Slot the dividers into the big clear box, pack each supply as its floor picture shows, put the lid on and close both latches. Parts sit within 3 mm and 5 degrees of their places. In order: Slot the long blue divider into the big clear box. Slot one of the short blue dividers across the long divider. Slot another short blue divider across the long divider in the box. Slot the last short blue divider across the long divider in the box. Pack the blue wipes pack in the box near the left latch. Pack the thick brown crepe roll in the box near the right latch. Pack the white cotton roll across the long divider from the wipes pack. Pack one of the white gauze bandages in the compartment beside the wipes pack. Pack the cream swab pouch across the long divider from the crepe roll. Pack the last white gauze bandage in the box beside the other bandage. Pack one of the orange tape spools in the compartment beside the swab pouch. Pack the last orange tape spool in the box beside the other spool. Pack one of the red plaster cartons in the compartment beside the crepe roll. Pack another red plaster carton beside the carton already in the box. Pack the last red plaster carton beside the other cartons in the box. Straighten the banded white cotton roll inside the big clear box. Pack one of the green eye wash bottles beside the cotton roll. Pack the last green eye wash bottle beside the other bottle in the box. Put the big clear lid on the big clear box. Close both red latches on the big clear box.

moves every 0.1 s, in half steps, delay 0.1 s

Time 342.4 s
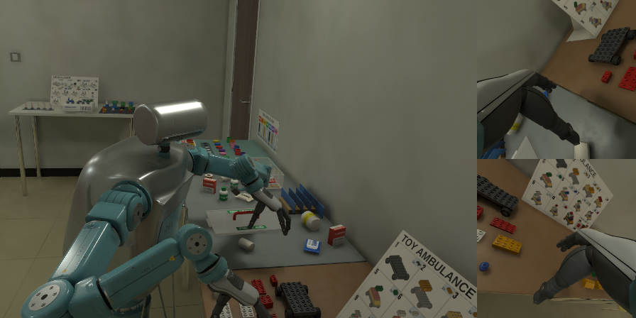C518 R509649420500600500598500480096t515488623i521606624m504606625e423628397 L533649532500600499402500520096t515512623i521394624m504394625e527628602

hold
hold
hold
B498502506
B493508521
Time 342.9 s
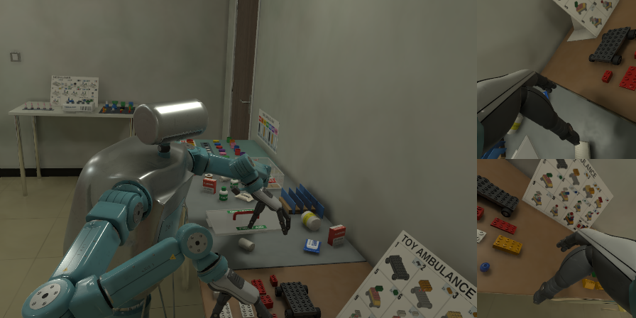C518 R509650420500600500598500481096t515488623i521606624m504606625e424628397 L533649533499600500402500519096t515512623i521394624m504394625e526628603

B486514538
B481518551
B480520556
B482519551
B486514539
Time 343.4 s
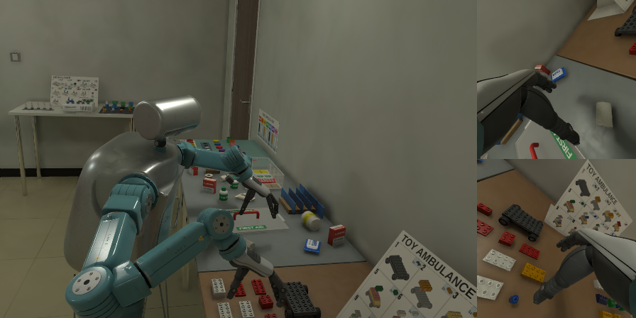C518 R521649453500600499600500500096t515488623i521606624m504606625e440628412 L522649568500600499400500500096t515512623i521394624m504394625e504628633

B492507521
hold
hold
hold
hold
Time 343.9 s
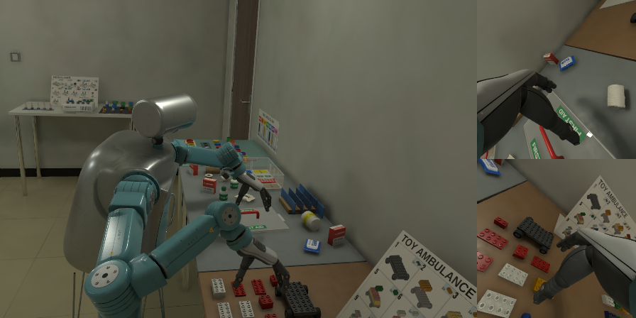C518 R522650456500600500600500502096t515488623i521606624m504606625e443628415 L521649571500600499400500498096t515512623i521394624m504394625e499628638

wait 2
B501499501
B506491510
B515479526
B524468540
B530462548
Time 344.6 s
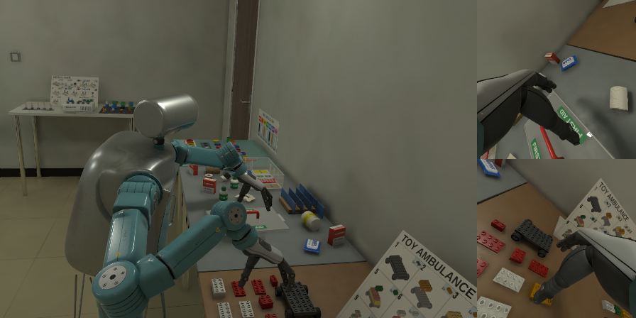C518 R534649457500600500600500509096t515488623i521606624m504606625e459628410 L525649571500600499400500491096t515512623i521394624m504394625e499628637

B531461549
B527465543
B519475530
B508488514
hold
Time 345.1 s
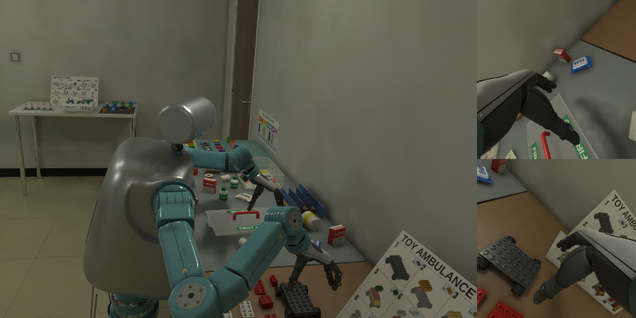C518 R559650460499600500597501522096t515488623i521606624m504606625e490628404 L534649572500600499403499478096t515512623i521394624m504394625e498628634

B499502497
B496508492
B495509490
hold
hold
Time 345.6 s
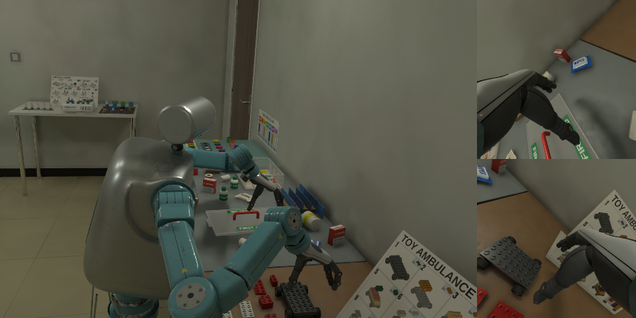C518 R554649460500600499598500520096t515488623i521606624m504606625e485628405 L532649572500600499402500480096t515512623i521394624m504394625e499628635

hold
hold
hold
hold
hold
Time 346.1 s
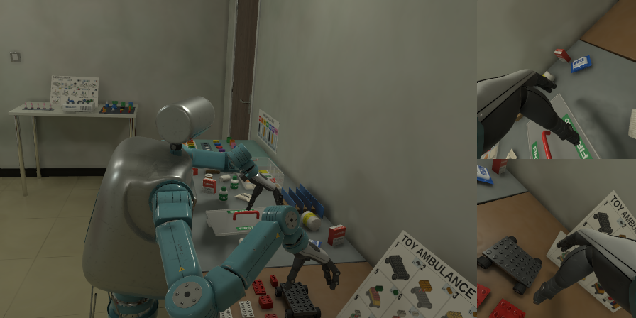C518 R555649459500600500598500520096t515488623i521606624m504606625e485628404 L532649572500600499402500479096t515512623i521394624m504394625e499628634

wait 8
B499501499
B498503496
B497504495
B497504495
B500500501
B502503503
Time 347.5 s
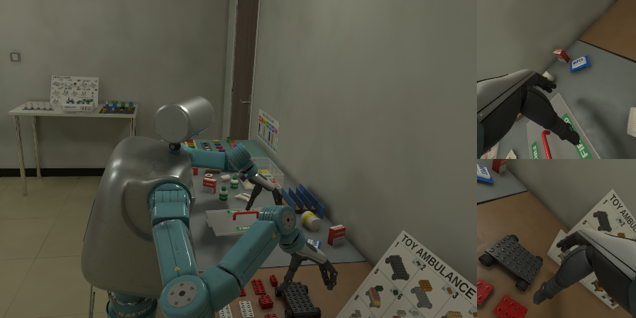C518 R553649459500600500598500519096t515488623i521606624m504606625e483628405 L531649572500600499402500480096t515512623i521394624m504394625e499628635

B502512501
B501524500
B500535500
B500545500
B500552500
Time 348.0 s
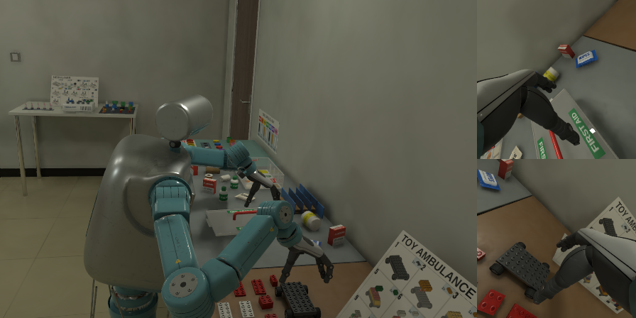C518 R551650471500600500598500520096t515488623i521606624m504606625e481628420 L530649584500600499402500480096t515512623i521394624m504394625e496628649

B500558501
B501562501
B501565500
B501566500
B501565500
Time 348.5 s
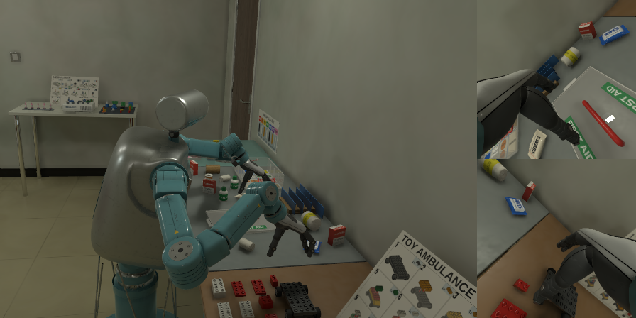C518 R544650508500600500598500520096t515488623i521606624m504606625e474628454 L523649621500600499402500480096t515512623i521394624m504394625e489628684

B501562500
B500557500
B500551501
B500544501
B501536500
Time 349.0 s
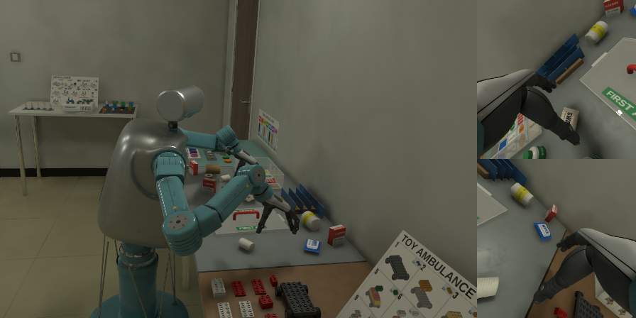C518 R539649536500600499598500520096t515488623i521606624m504606625e469628484 L517649649500600499402500480096t515512623i521394624m504394625e483628714

B501526500
B500516500
hold
hold
hold
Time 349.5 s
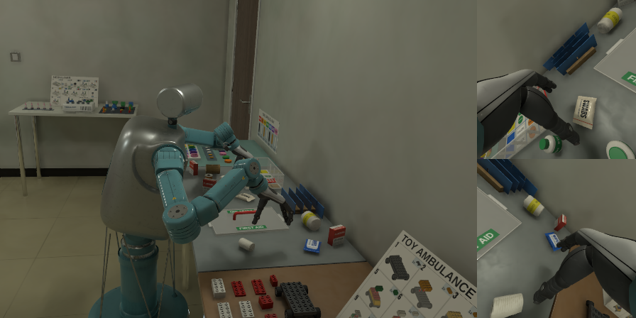C518 R537649546500600499598500520096t515488623i521606624m504606625e467628491 L515649659500600499402500480096t515512623i521394624m504394625e482628721

hold
hold
hold
R501500503
R508500515t500506501i500494501m500494500
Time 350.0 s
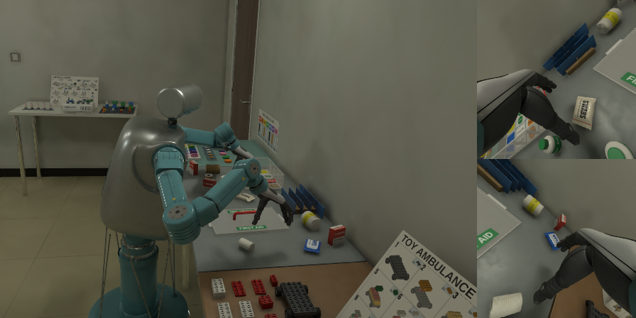C518 R537650546500600500598500520096t515488623i521606624m504606625e467628491 L515649659500600499402500480096t515512623i521394624m504394625e482628721

R515500526t500511501i500489501m500488500e518454496
R517502531501500498500t500511501i500488501m500488500e528478505
R518502534t500512500i500488500m500488500
R519502538t500512500i500489500m500488500
R526502549501500498500t500512500i500489500m500488500
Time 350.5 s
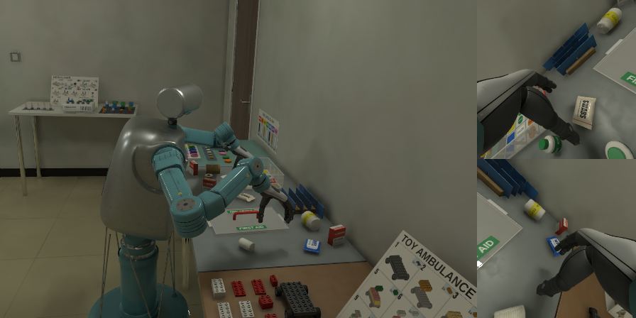C518 R541650553501600500598500520073t515503624i521590626m504591625e476627494 L515649659500600499402500480096t515512623i521394624m504394625e482628721

R532502561t500512500i500489500m500488500
R534502568501500498500t500511500i500489500m500488500
R535502571501500496500t500510500i500488500m500488500
R534502568t500509500i500487500m500488500
R534502568t500509500i500487500m500488500
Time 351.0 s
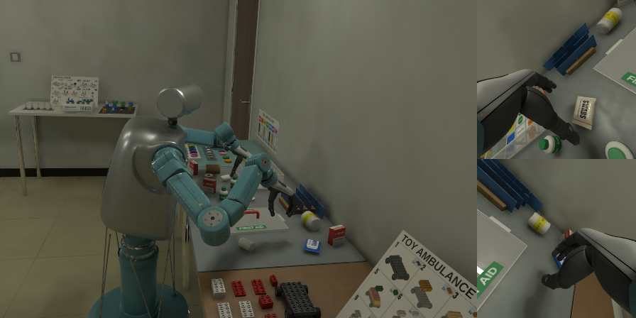C518 R549650570502600500598498520037t515519624i521572626m504572625e494639511 L515649659500600499402500480096t515512623i521394624m504394625e482628721

R537502567501500496500t500510500i500493500m500495500
R537504567t500509500i500495500m500495500
R534504568t500505498i500494498m500497499
R534502568501500496500t500500499i500498500m500498500
R534502568t500501500i500499500m500499500
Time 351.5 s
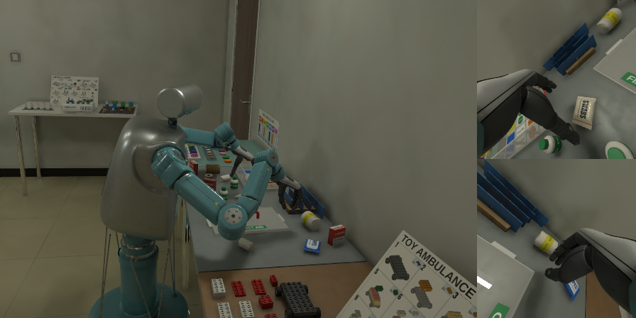C518 R559651588504600501598496520014t515531624i521559625m504562625e506642529 L515649659500600499402500480096t515512623i521394624m504394625e482628721

R535502566501498496500t501511498i500494498m500497499
R537502567t500498501i500501500m500499500
R537504567499500496500t500499500i500501500
R534504568t499497501i500505501
R534502568501500496500
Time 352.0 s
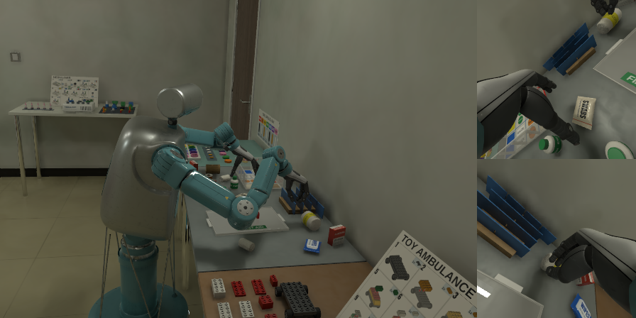C518 R569652608507600501598493520013t515532624i521559625m504560625e513640546 L515649659500600499402500480096t515512623i521394624m504394625e482628721

R534502568
R536502569501500496500
R537502567501500496500
R535502566
R530502561501500496500
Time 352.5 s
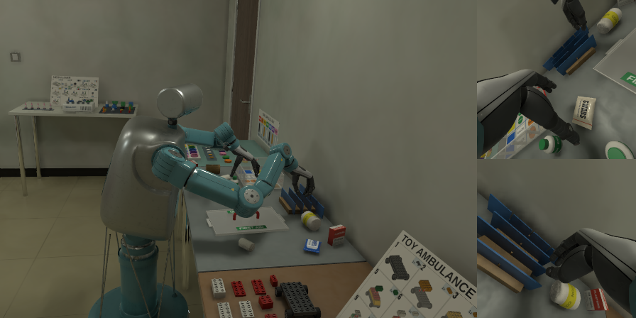C518 R579652627508600501598491520013t515533624i521561625m504561625e517636563 L515649659500600499402500480096t515512623i521394624m504394625e482628721

R527502553
R522502541
R516500528
R508502515
R503500505
